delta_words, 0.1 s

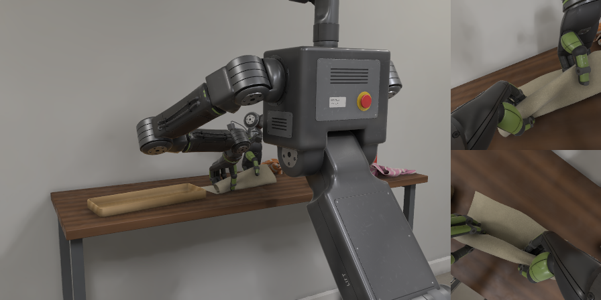R 110 339 1536, 25 57 -78, -35 81 47, 9, tips 15 33 124, 21 57 125, 4 56 125, -12 63 121, -27 70 110. L 9 357 1451, 13 97 22, 65 8 -76, 18, tips 15 -27 124, 21 -59 125, 4 -62 126, -13 -63 122, -28 -57 109. Base. Camera 376, 0 16 99, 100 0 0

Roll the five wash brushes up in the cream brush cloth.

R left 5 up 1 away 7 tipaway 1 ccw 1 open 11t500493500i500508500m500510500r500506500l500503500 L down 1 tipaway 0 close 3t500498500i500500500m500501500r500500500l500500500 B500500500
